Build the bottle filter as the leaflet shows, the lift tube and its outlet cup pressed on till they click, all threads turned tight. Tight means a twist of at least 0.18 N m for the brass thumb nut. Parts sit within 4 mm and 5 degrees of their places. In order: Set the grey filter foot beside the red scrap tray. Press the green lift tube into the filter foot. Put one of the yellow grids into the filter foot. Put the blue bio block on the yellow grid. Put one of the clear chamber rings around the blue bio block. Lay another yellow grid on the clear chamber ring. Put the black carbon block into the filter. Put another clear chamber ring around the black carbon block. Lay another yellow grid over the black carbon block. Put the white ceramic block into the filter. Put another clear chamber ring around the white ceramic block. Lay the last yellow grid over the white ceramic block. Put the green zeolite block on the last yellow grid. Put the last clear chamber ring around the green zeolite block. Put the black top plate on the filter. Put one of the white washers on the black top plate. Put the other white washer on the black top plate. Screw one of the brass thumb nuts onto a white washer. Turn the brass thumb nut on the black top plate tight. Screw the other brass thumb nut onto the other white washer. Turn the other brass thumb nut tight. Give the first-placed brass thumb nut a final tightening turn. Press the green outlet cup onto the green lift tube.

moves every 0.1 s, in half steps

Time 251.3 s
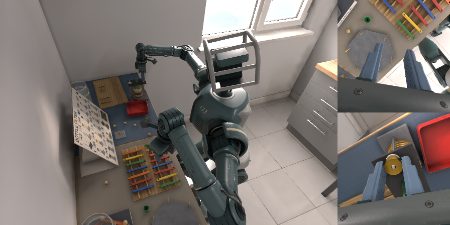C544 R456702546497600500510500400025e528663565 L494661362486598511563500578033e540646305

R500502500500546500500
R501502497500588500500
R501502497500610500500
R499504498499614498500
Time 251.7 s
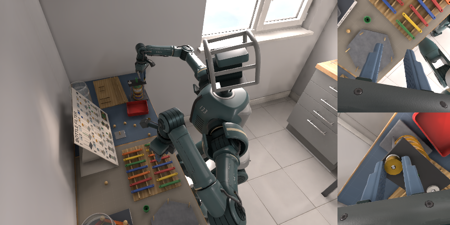C544 R456702546497600500459499409025e528663565 L494661362486598511563500578033e540646305

R500504500497616499500e502494499
R499506498498616501500
R499506498498616501500
R499506498498616501500
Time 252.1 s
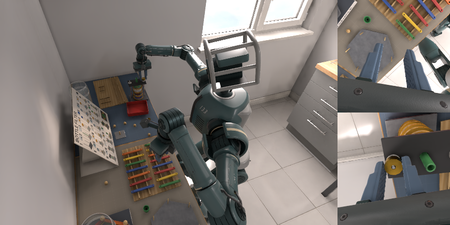C544 R456702547498600500405498469025e528663565 L494661362486598511563500578033e540646305

R499506498498616501500
R499506496498616501500
R499506496498616501500
R497506497498616501500
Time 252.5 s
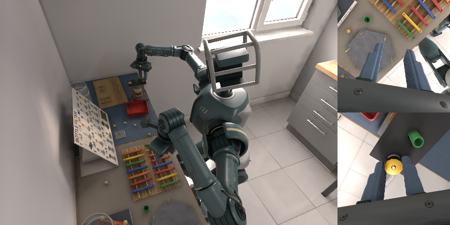C544 R456702547498600500413498549025e528663565 L494661362486598511563500578033e540646305

R497506497498616501500
R497506497499614503500e504494500
R497506497501616502500
R497506497500616500500
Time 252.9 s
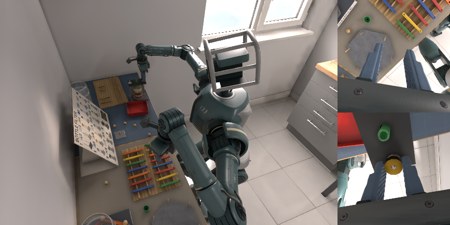C544 R456702546498600500478499598025e528662565 L495661362486598511563500578033e540646305

R497506499498614501500
R497506499499616503500
R497506499500614500500
R497506499498616501500
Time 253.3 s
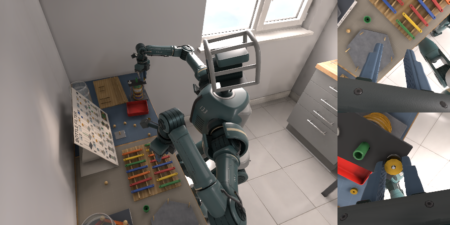C544 R456702546498600500557501582025e528663565 L494661362486598511563500578033e540646305

R497506499498614501500
R497506499500616500500e502496499
R497506499500616500500
R498506501498616501500
